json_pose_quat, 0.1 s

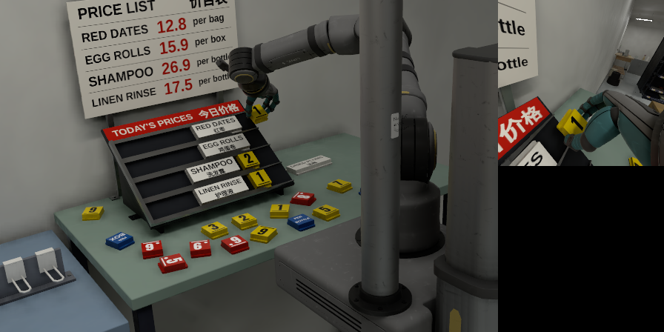R 623 -81 175, 55 1 -83, 9 -100 5, 35, tips 13 15 104, 18 63 105, 3 63 105. Base. Camera -640 706 574, 81 -48 -34, -53 -84 -7
{"arm": {"position": [0.623, -0.081, 0.175], "rotation": [0.011, 0.956, 0.048, 0.288], "gripper": 0.035, "thumb": [0.013, 0.015, 0.104], "index": [0.018, 0.063, 0.105], "middle": [0.003, 0.063, 0.105]}, "base": [0.000, 0.000, 0.000]}

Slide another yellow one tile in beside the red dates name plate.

{"arm": {"position": [0.637, -0.079, 0.168], "rotation": [0.001, 0.954, 0.004, 0.301], "gripper": 0.021, "thumb": [0.014, 0.030, 0.101], "index": [0.018, 0.053, 0.103], "middle": [0.003, 0.058, 0.104]}}
